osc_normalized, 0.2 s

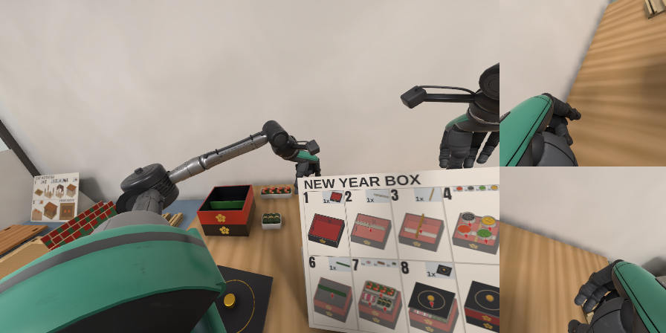R 657 135 237, 7 2 -100, 95 31 8, 18, tips 15 30 124, 20 63 125, 3 63 126, -13 63 122, -28 66 110. L 525 400 153, 2 2 -100, -100 -1 -2, 64, tips 15 7 124, 15 -100 125, 6 -44 74, -10 -40 67, -21 -39 61. Base. Head 57 17. Camera 141 79 449, 45 80 -39, 83 -54 -16

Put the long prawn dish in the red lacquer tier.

[0.000, 0.000, 0.000, 0.000, 0.000, 0.000, 0.63, 0.000, 0.000, 0.000, 0.000, 0.000, 0.000, 0.000, 0.000, 0.000, 0.000, 0.000, 0.000, 0.000, 0.000, 0.000, 0.029, 0.155, -0.066, 0.037, 0.012, 0.157, -0.10, 0.001, -0.014, 0.001, 0.002, 0.036, 0.003, 0.000, 0.000, 0.000, 0.000, 0.000, 0.000, 0.000, 0.000, 0.000, 0.000, 0.000, 0.000, 0.000, 0.000]
